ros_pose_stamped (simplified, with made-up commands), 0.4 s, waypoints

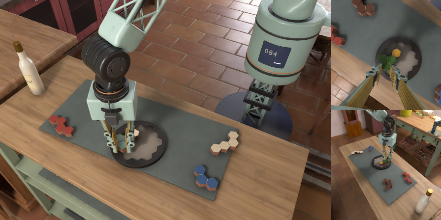R 925 -293 58, 1 0 -100, -48 87 0, 30. Camera 1307 82 787, -59 -33 -74, -49 87 0
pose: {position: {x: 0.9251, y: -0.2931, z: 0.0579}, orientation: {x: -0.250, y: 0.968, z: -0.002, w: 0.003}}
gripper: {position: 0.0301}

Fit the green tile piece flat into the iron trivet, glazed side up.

pose: {position: {x: 0.9259, y: -0.2941, z: 0.0498}, orientation: {x: -0.250, y: 0.968, z: -0.002, w: 0.003}}
gripper: {position: 0.0275}
